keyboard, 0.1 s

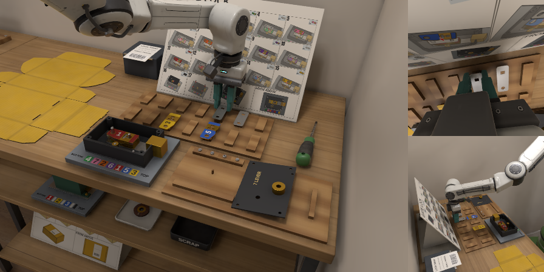R 72 485 797, 0 100 -1, 94 0 -34, 25. Base. Camera 1368, 2 60 80, 100 -4 0

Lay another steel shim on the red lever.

> a6 r19 s4 e2 x25
